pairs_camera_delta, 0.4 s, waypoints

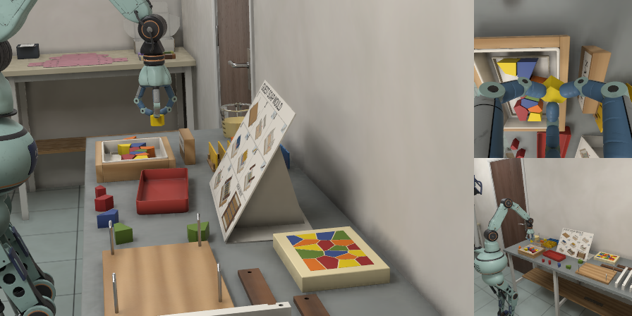R -231 -120 2237, 2 96 27, 93 8 -35, 21, tips 0 -18 132, 16 9 132, -17 9 133. Base. Camera 586, -3 -96 -26

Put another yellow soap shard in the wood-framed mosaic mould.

position x=+0 y=+28 z=-61 rotation rx=+0.1 ry=+34.2 rz=+9.4 grip=-15 thumb thumb_x=+0 thumb_y=+2 thumb_z=-2 index index_x=-6 index_y=+0 index_z=-3 middle middle_x=+6 middle_y=-3 middle_z=-3 | base forward=+0 left=+0 turn_left=+0.0
